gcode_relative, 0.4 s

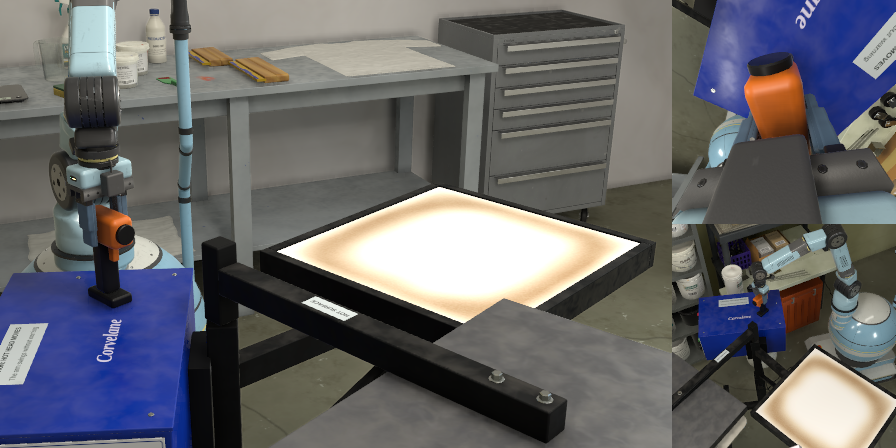R 740 49 162, 0 0 -100, 56 -83 0, 46. Camera 2258 106 757, -91 20 -37, 21 98 1

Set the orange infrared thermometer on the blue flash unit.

G91 G1 X-0.5 Y-0.2 Z-0.9 A-0.1 B0.2 C0.0 S68.1
